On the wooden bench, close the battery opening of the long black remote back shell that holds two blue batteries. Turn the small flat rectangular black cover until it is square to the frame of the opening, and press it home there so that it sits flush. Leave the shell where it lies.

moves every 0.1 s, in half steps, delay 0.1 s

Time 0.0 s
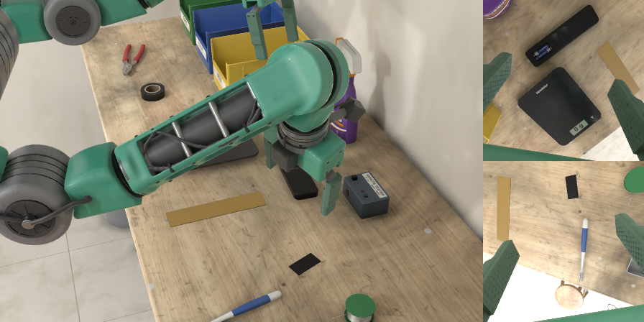C537 R518656439502594534567524430104e429633410 L514650540518596478442492419104e418623531

hold
B500504500
B500515500
B500529500
B500542500
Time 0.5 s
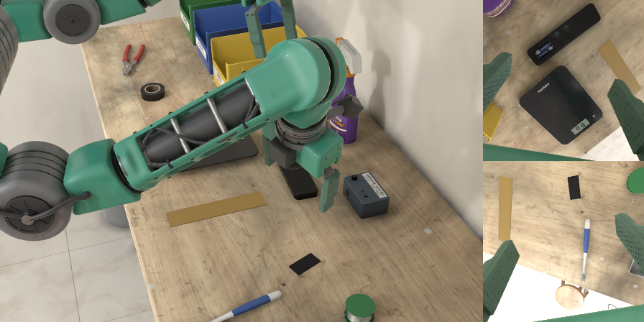C537 R516655442502594534567523430104e429633412 L513650543518596478442492419104e417623533

B500551500
B500557500
B500559500
B500557501
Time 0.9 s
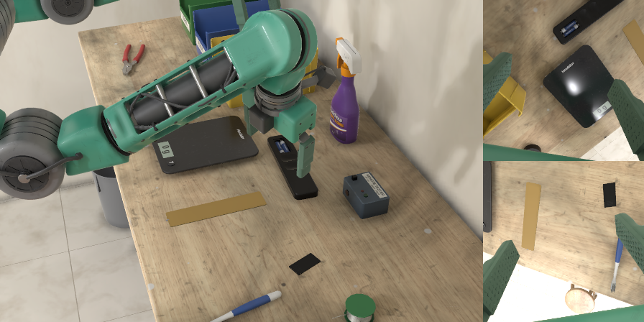C537 R509656465502594534567524430104e422633433 L506650566518596478442492419104e410623553

B500551501
B500542500
B500530500
B500515500
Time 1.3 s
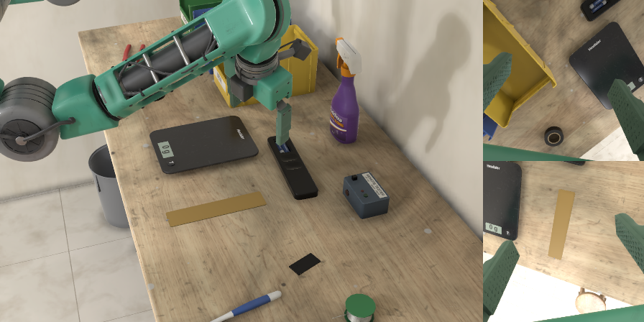C537 R503656486502594534567524430104e415633454 L499650587518596478442492419104e403623575

hold
hold
hold
hold
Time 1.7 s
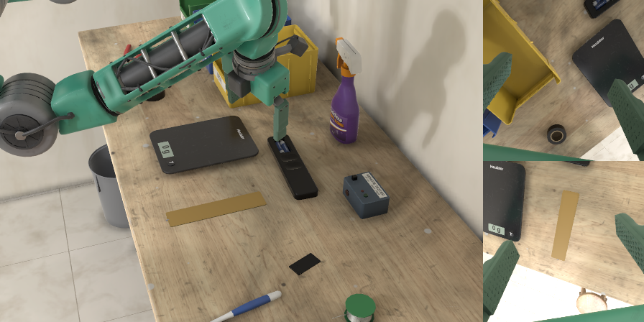C537 R502655487502594534567523430104e414633458 L499650588518596478442492419104e402623579

hold
hold
R505514494499512497460
R512528488495526496460
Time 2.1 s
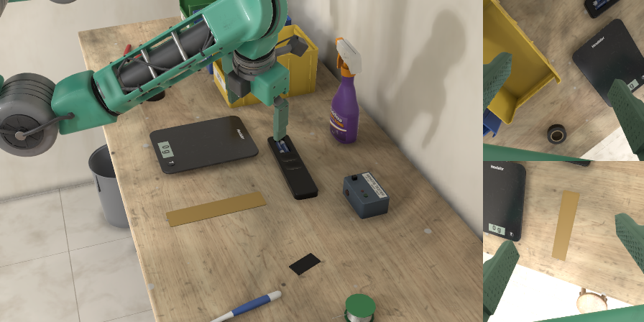C537 R502656487503594534567523429104e414633458 L499650588518596478442492419104e402623579

R516542483492538494460
R521552479491548491500
R524564471492558490500
R526568468490564489460
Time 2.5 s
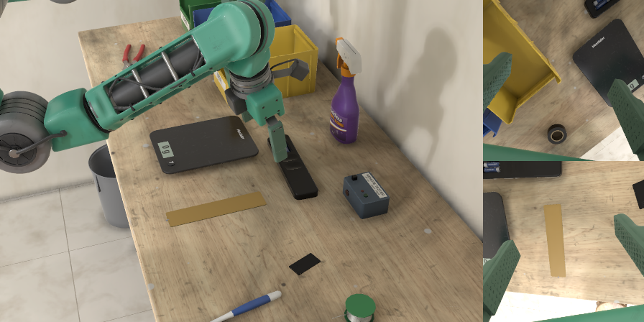C537 R506666483517595525543516411098e410641457 L499650588518596478442492419104e402623579

R527570466488568488500
R527570464488568488500
R526570463488568488500
R525570461488568488500
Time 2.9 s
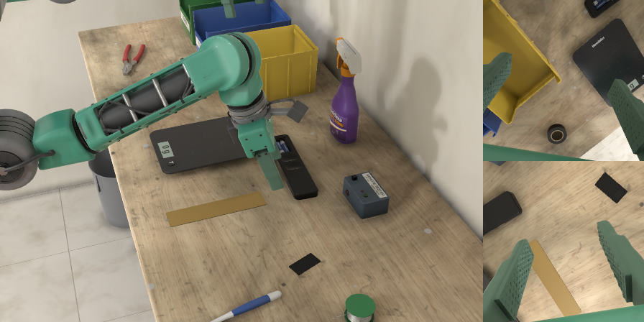C537 R512681475532594504495506400063e403648457 L499650588518596478442492419104e402623579

R525568461488568488500
R524568458488568488500
R524562458488564488500
R521556459490560489500
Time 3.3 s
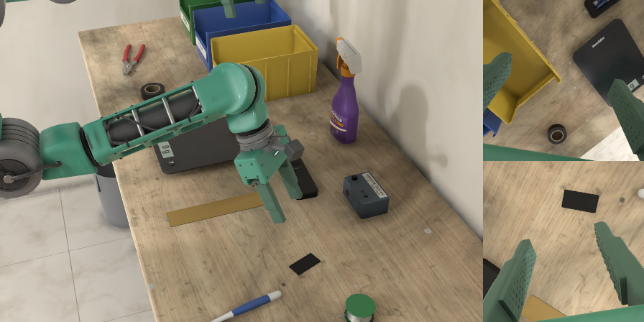C537 R517696467536591478448500415062e403652457 L499650588518596478442492419104e402623579

R518544466491550491500
R513534473494538493500
R509526480495524496500
R507520485498512499500
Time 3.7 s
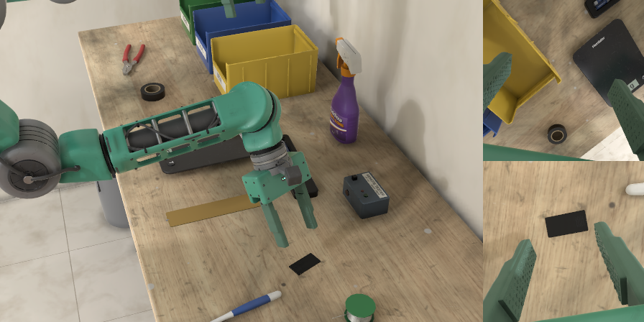C537 R521705460531587462423500437062e409654458 L499650588518596478442492419104e402623579

R503510493
hold
R500500500
hold
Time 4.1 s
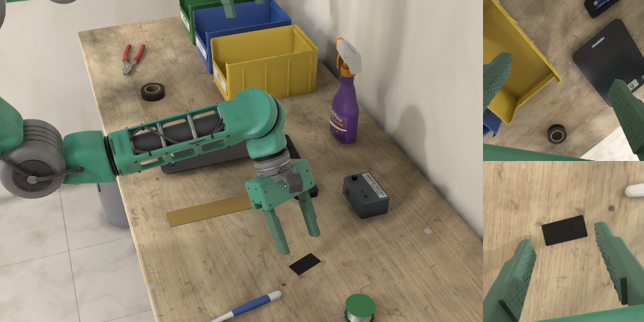C537 R521707458530587460421500439062e411655459 L499650588518596478442492419104e402623579

R503500499
R505510494
R509520489
R512526483
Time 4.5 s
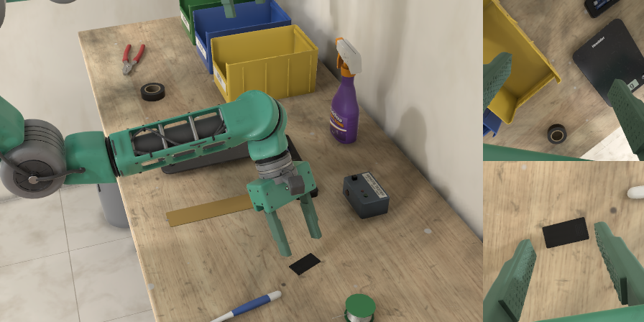C537 R522708457530587460421500439062e411655459 L499650588518596478442492419104e402623579

R514528484
R510526487
R506524492
R504518495
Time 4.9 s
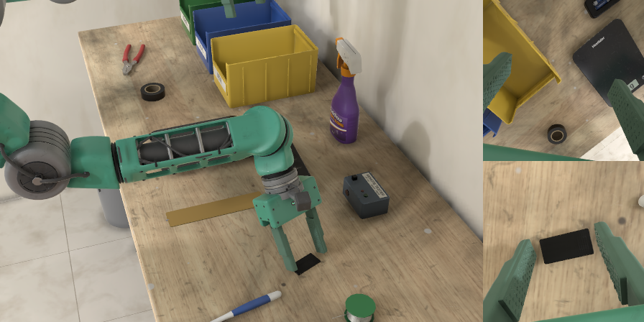C537 R525714454530587460421500439062e413655459 L499650588518596478442492419104e402623579

R503512499
R500506500
hold
hold
R500504500500500500488
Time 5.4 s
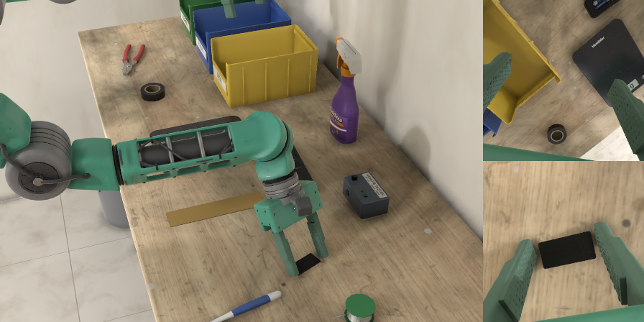C537 R525716454530587461421500439062e414656459 L499650588518596478442492419104e402623579

hold
hold
hold
hold
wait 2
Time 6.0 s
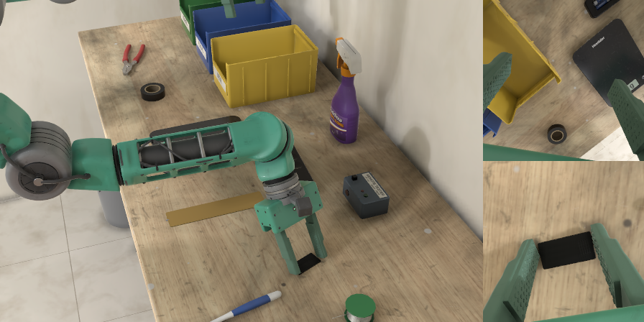C537 R525716454531587461421500439055e414656459 L499650588518596478442492419104e402623579

hold
R498502499500500500494
hold
hold
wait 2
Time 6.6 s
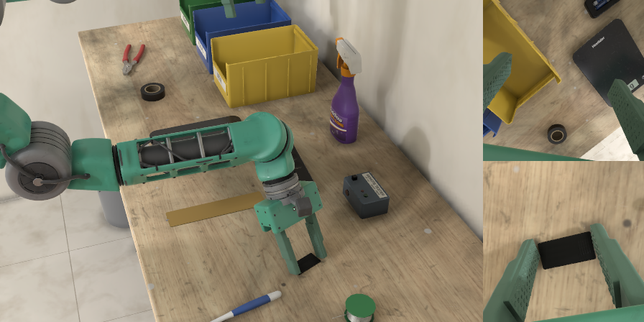C537 R525716454531587460421500439054e413656459 L499650588518596478442492419104e402623579

hold
R498484504
R498466508500498500500
R501452518500490500500
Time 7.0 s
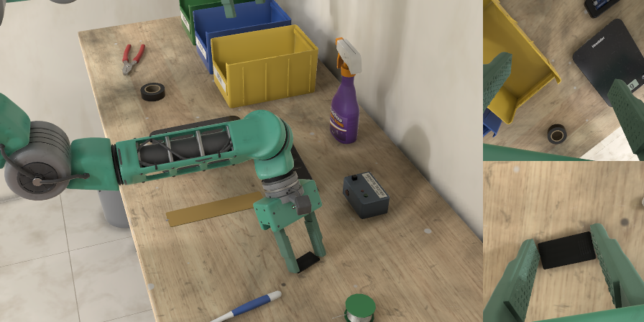C537 R525714454531587461421500439054e413656459 L498650588518596478442492419104e402623579

R500450533500482500500
R497460560500472500500
R494476585500464500500
R491488601500460500500
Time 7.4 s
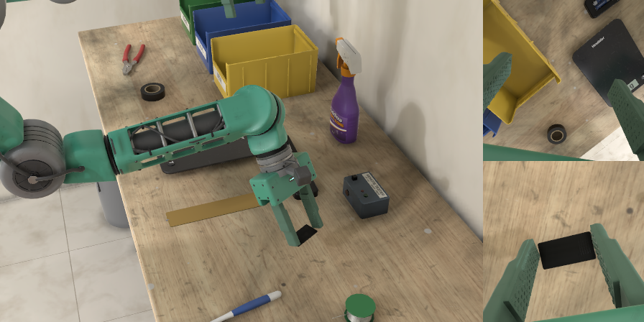C537 R524705464537587466432500427054e411655459 L499650588518596478442492419104e402623579

R492496609500458500500
R491500610500458500500
R489500610500458500500
R489500610502458501500
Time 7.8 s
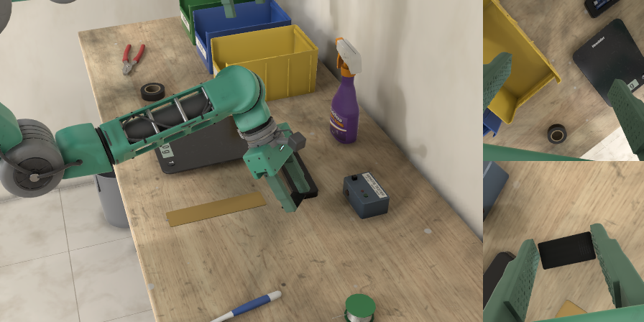C537 R522704488545586478458499409054e409655460 L499650588518596478442492419104e402623579

R489502611502458501500e505494509
R489502611502458501500e508494510
R489500610503458499500e511496514
R488502609500458500500
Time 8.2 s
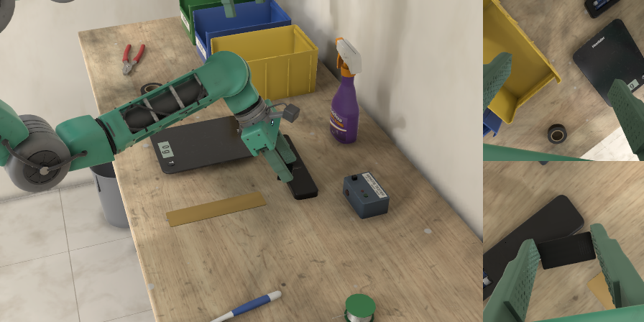C537 R520704512550587493488500401054e410654462 L499650588518596478442492419104e402623579

R486502608500458500500
R488504598502462501500
R489508585502468501500
R491514567502478501500
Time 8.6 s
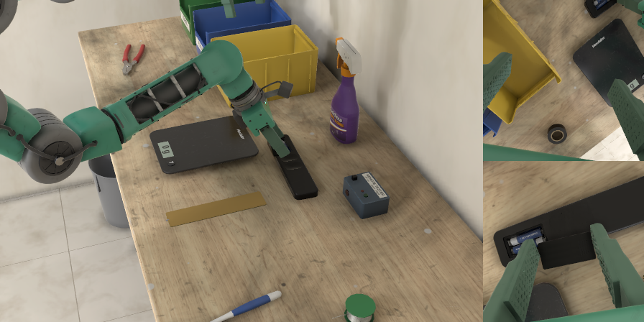C537 R517705534549587508517499401054e414654466 L499650588518596478442492419104e402623579

R494518548
R495516531501496498500
R497510521501498498500
hold
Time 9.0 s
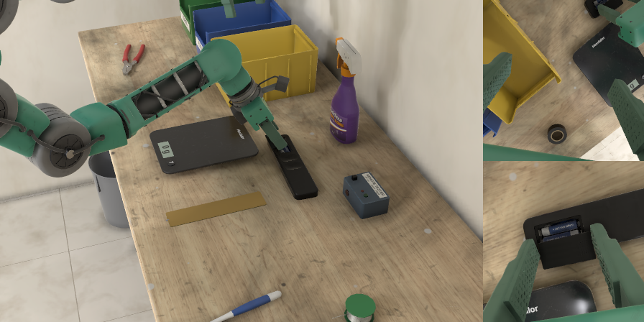C537 R516708543549586512525500403054e417653470 L499650588518596478442492419104e402623579

R501502503
hold
hold
R506502501
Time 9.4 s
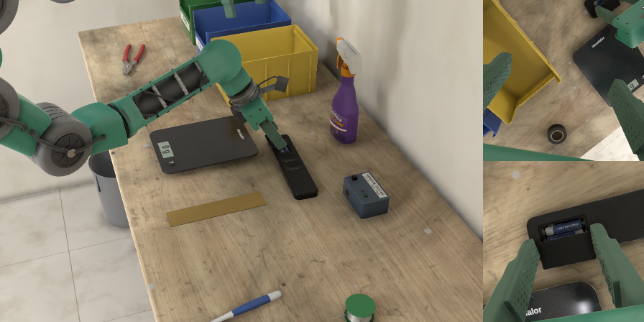C537 R516709544549586512524500403054e417653470 L499650588518596478442492419104e402623579

R514506502
R520508505
R520508505
R514510504
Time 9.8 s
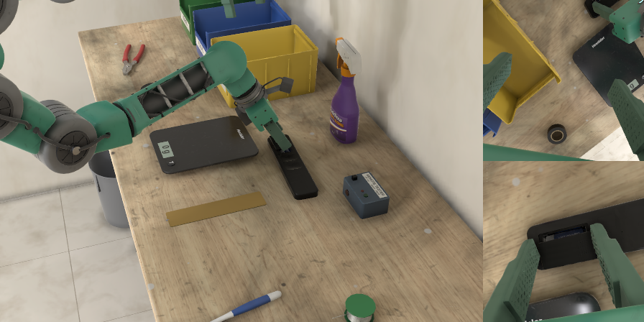C537 R519710545549586512524500403054e419653472 L499650588518596478442492419104e402623579

R510508502
R505508503
R502506501
hold
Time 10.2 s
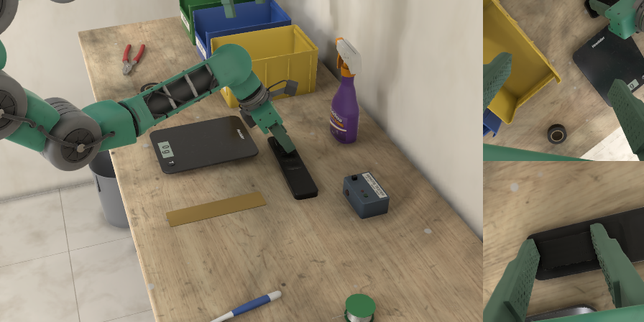C537 R521712545549586512524500403054e421653473 L499650588518596478442492419104e402623579

hold
hold
R500500500500502500510
R500500500500502500504
hold
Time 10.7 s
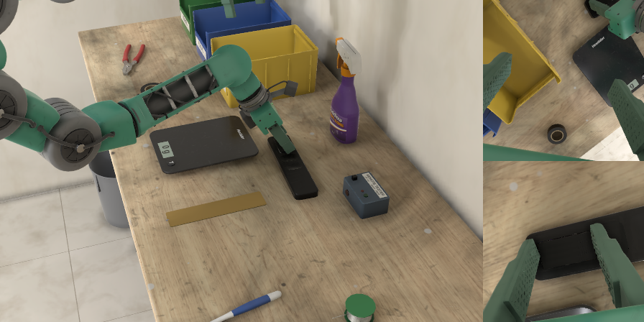C537 R521712545549586512524500403054e421653473 L499650588518596478442492419104e402623579

hold
hold
hold
hold
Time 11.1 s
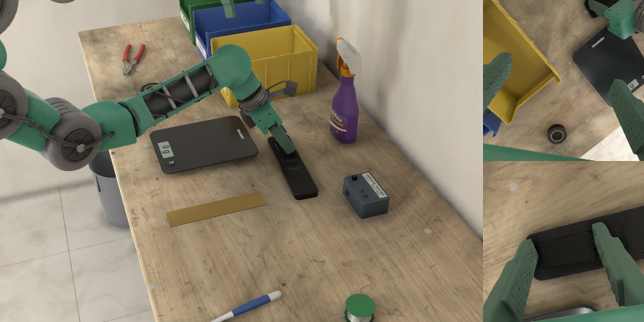C537 R521712545549586512524500403058e421653473 L499650588518596478442492419104e402623579

R500496500
R500494500
R500494500
hold
hold
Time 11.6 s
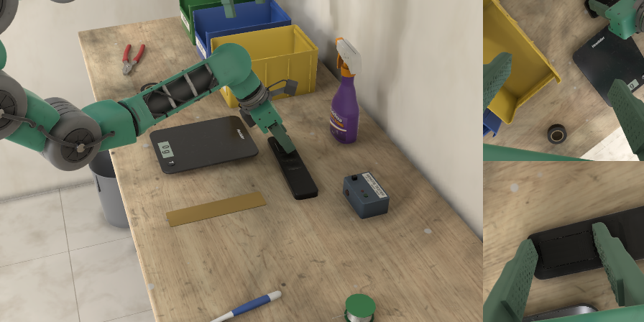C537 R521711545549586512524500403058e420653473 L499650588518596478442492419104e402623579

hold
R497500501496498514460
R496500500493498525500
R497496501492500532500
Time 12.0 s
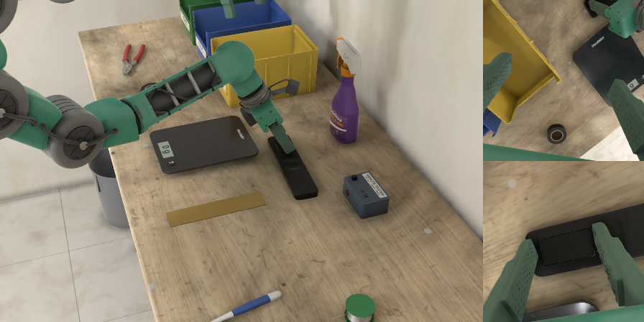C537 R520711545543590511524500403058e422652474 L498650588518596478442492419104e402623579

R493502497491500538500
R490508498491500540500
R492512498490500537500
R490514498490500535500
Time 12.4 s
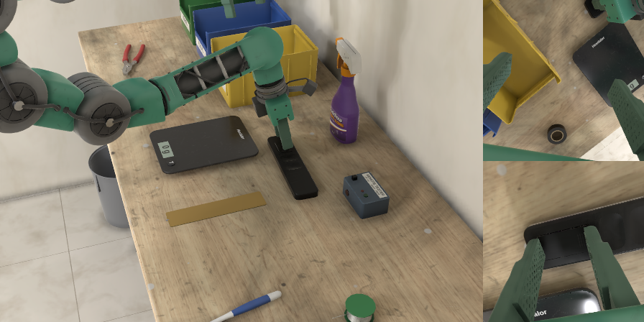C537 R519712545518598504524500403038e433646481 L499650588518596478442492419104e402623579

R490512498493500530500
R495510497496500518500
R498508499
R498508499
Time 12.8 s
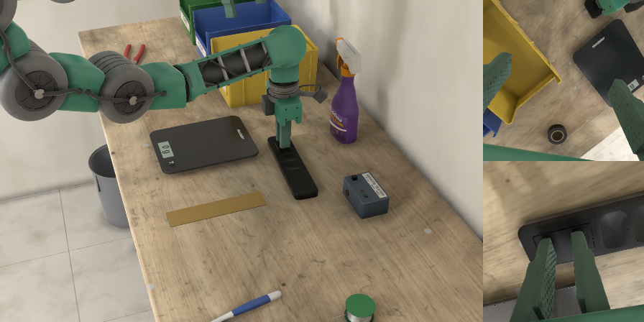C537 R517715545500600500524500403018e443639487 L499650588518596478442492419104e402623579

R498510499
R495514497
R492520494
R488528492
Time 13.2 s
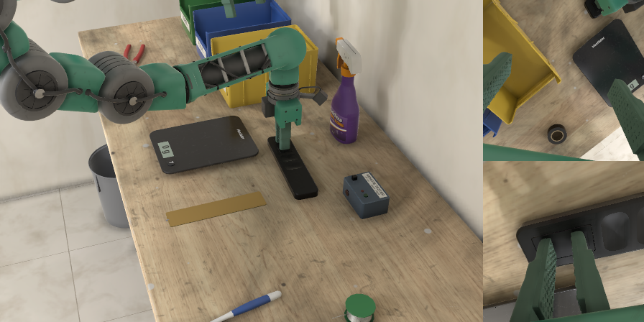C537 R517716545501600501524500403018e443639487 L499650588518596478442492419104e402623579

R485536489
hold
R485536489
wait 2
R494514495
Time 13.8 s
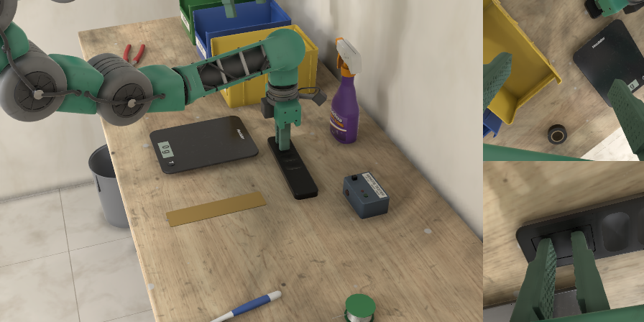C537 R517716545501600501524501403018e442640487 L499650588518596478442492419104e402623579

R500494500497500503540
R503480503498500499540
R506468505503500495540
R503462503505500485540
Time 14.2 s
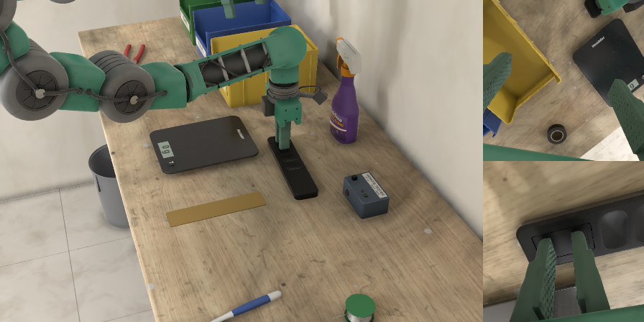C537 R517714545500600500524500403018e443639488 L499650588518596478442492419104e402623579

R498458499505500474540
R492452498509500467540
R491448496510500465534
R491446496510500465500
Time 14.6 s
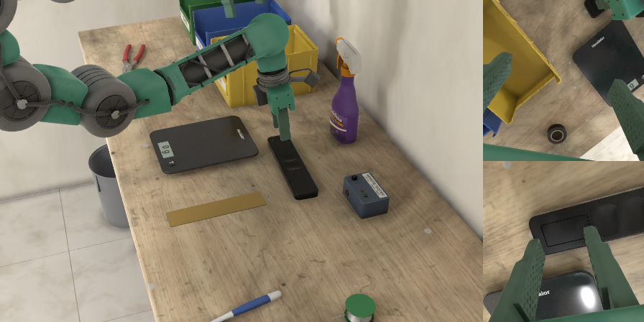C537 R517705545518598504524500403046e433644482 L499650588518596478442492419104e402623579

R493448497507500466500
R492456498506500472500
R495468497506500478500
R498482499503500488500
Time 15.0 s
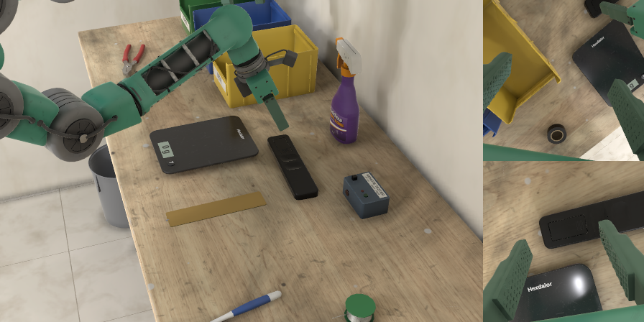C537 R515694544541591510525500403071e421649474 L498650588518596478442492419104e402623579

hold
hold
hold
hold
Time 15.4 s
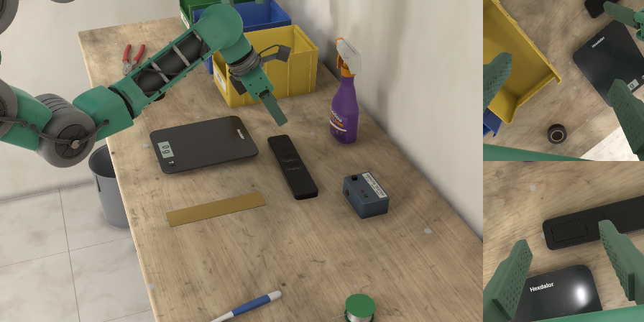C537 R515692544545588511524500403071e419650472 L499650588518596478442492419104e402623579

hold
hold
R500502500
hold
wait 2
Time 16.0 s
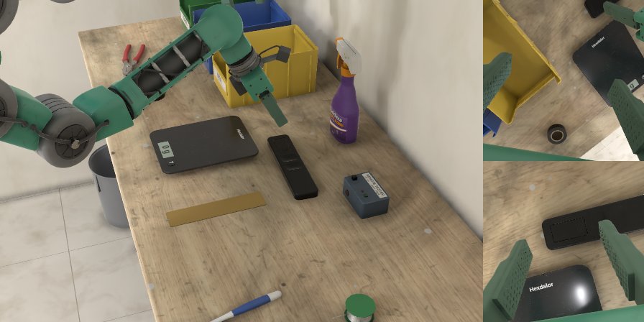C537 R515692544545588511524500403071e419650472 L499650588518596478442492419104e402623579

hold
hold
hold
hold
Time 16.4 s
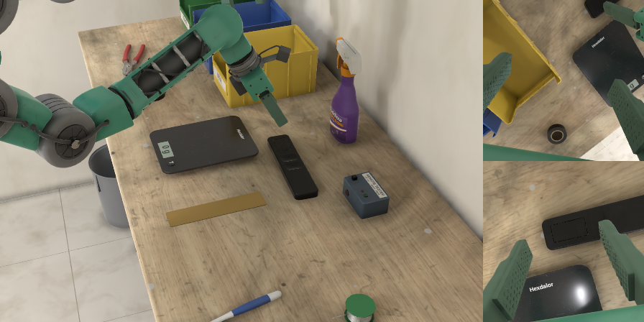C537 R515692544545588511524500403071e419650472 L499650588518596478442492419104e402623579

hold
hold
hold
hold
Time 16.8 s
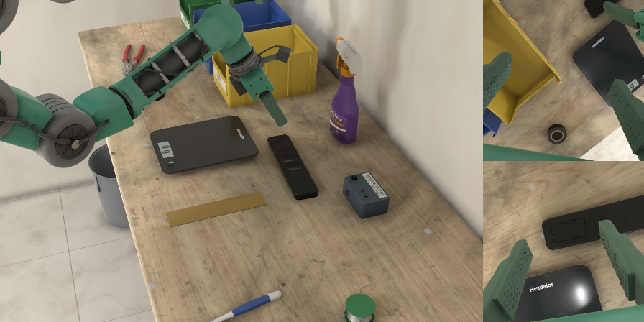C537 R515692544545588511524500403071e419650472 L499650588518596478442492419104e402623579

done
